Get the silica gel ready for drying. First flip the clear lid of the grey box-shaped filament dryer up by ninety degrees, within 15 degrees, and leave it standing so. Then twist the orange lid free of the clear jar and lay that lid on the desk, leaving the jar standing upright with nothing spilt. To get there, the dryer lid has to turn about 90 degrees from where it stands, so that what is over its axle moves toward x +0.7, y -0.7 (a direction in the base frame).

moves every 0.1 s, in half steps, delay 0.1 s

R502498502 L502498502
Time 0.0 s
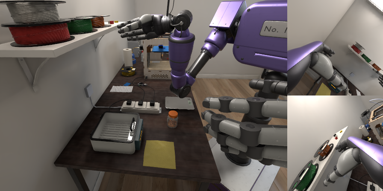C532 R468523471404519478479505598168t526482716i537682718m507683719r478684713l451681680e565624478 L553543319446523581583504555168t526518716i537318718m507317719r478316713l451319680e702620298

hold
Li501500500m501500500r500518502l500504502
Li503500500m502500500r501572489l503539511
Li504500500m503500500r503603448l510593492
Lm503500500r504587407l513606444
Lr503540419l509567421
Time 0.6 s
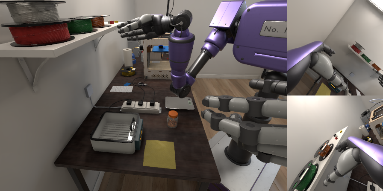C532 R468523471404519478479505598168t526482716i537682718m507683719r478684713l451681680e565624478 L553543319446523581584504555168t526519716i540318718m509317719r479410681l457392685e702620298

Lr502507457l502519438
Ll500499476
Lr501500497l500497492
Ll501498495
Ri501500500m501500500r500482502l500496502
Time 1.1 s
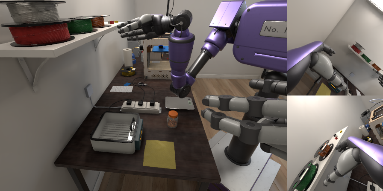C532 R468523471404519478479505598168t526482716i537682718m507683719r478684713l451681680e565624478 L553543319446523581583504555168t526519716i541318718m511317719r483430616l462432608e702620298

Ri503500500m502500500r501428488l503461511
Ri504500500m503500500r503397448l510407492
Rm503500500r504413407l513394444
Rr504461420l509433421
Rl502481438
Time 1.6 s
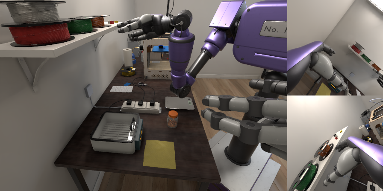C532 R468523471404519478478505598168t526481716i541682718m510683719r482571640l462571651e565624478 L553543319446523581583504555168t526519716i541318718m511317719r483430616l463431605e702620298

R502498502l500501476
Rt500501500i501498501m500499500r500500496l501502490 Lt500499500i501502501m500501500
R506492494502498502500t500509502i501488501m500491500 Lt500491502i501512501m500509500
R511484482504494506500t500514502i500485501m500488500 L502498502t500486502i500515501m500512500
R522472457510490510500t500514501m500488500 L502500504498500500500t500486501m500512500
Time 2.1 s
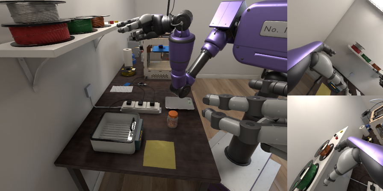C532 R469522470404518477477504597164t526486717i542673720m511678719r483570616l463568605e565624478 L553543319446523581583504555164t526515717i542327720m511322719r483430616l463431605e702620298

R533458429519484515500i500490499m500488500 L500502506i500510499m500512500
R541460408525480517500i500489500m500488500 L498502508498500502500i500511500m500512500
R546474398531476519500i500488500m500488500e509518538 L496504508496500502500i500512500m500512500
R546498396535474519500t500502498i500487500m500488500e518532567 L494506510t500497498i500513500m500512500
R542526398539472519500t500510500i500488500m500488500e527542591 L492506512496500500500t500490500i500512500m500512500
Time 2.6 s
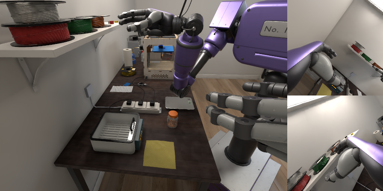C532 R479514447407513466464479591133t526498718i541655719m511658719r483570615l463568605e566625481 L552545320446525580584506555133t526503718i541345719m511342719r483430616l463431605e702620299

R535554405539472521500t500512500i500488500m500488500e534548623 L493508514494500502500t500488500i500512500m500512500
R523580417539472521500t500511500i500488500m500488500 L493510514492500502500t500488500i500512500m500512500
R508596432535470523500t500511500i500488500m500488500 L491510516492498502500t500489500i500512500m500512500
R496604446531468523500t500511500i500488500m500488500 L489510518492498502500t500489500i500512500m500512500
R488600454525464525500t500511500i500488500m500488500 L489512520492500502500t500489500i500512500m500512500
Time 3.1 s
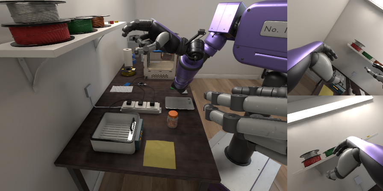C532 R485532423413511451455442568097t527514718i541635719m511639719r483570615l463568605e574635511 L549548324445529579583510554096t527485718i541365719m511361719r483430616l463431605e701621300

R482586457519458527500t500511500i500488500m500488500 L487514520492500502500t500489500i500512500m500512500
R484564457513454528500t500511500i500488500m500488500 L485516521492500502500t500489500i500512500m500512500
R490540456511452528500t500511500i500489500m500488500 L485518525490500502500t500489500i500511500m500512500
R498518454513452528500t500511500i500495500m500489500 L483518527490500502500t500489500i500505500m500511500
R506502454517454527500t500512500i500496500m500495500 L483518527488498502500t500489500i500504500m500505500e490498504
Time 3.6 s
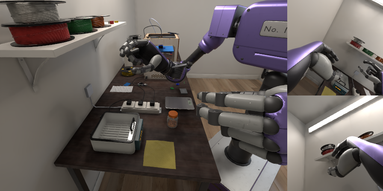C532 R482549407436499423454420539061t527531718i541616719m511619719r483570615l463568605e577628556 L545553329446534576584517552060t527468718i541384720m511381719r483430616l463431605e700621302

R514496455521458525500t500512500m500496500 L481520527488498502500t500488500m500503500e500488486
R517492459521464525500t500512500e441442522 L481520527488500504500t500488500e503486478
R519490461523468527500t500504499i500497499m500496499l500500499e419416525 L483522527488500504500t500493499i500504499m500505499r499499498l501500498e498490490
R517490465527474529500t501513496i499492498m500493497r500501496l500501496e409396527 L481524527488500502500t500497500i501500500m500501500r499499500l500500499e490498504
R515490471529478529500t500503500i500499500m500499500r500501500l500500499e411386521 L479522531488500504500t500494499i500503499m500503499r500499499l500500499
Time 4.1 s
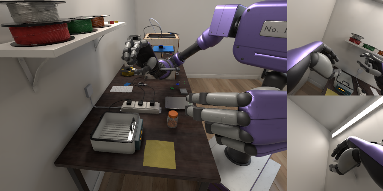C532 R488548393466503406470405508040t527546717i541613719m511613719r483570615l463568604e565610569 L539560336444542572583525550038t527452717i541388719m511387719r483430615l463431604e700620300

R513492478531480529500t500511498i500497499m500497499r500500497l501501497e420392513 L479524531486500502500t499500500i500498500m500498500r500500501l500500501
R509492480531484529500t499494502i501505501m500505502r500500503l501500502e430396506 L481526531486500502500t499499500
R507494484531490531500t499497501e436398502 L479524531486500504500
R506494488531494535500e444404498 L477524535486500504500l501500500e488494502
R508498490531496535500e450410494 L475528537484500505500e491482482
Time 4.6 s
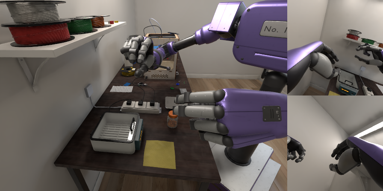C532 R492548386475521405500402478038t526549717i542613719m511614719r483571615l463569604e547583576 L532568344443549566582534545038t526451717i542386719m511386719r483430616l462431605e697621303

R508502490531500539500e456410494 L471530539482498505500e488484488
R512510492532504543500e464424493 L469536541482500505500
R526522495530508543500e478460491 L468538547480500507500e478496511
R540534495525512539500e492498488 L468536547480500507500e480484495
R542534499515512525500 L477526535486500504500e484484491
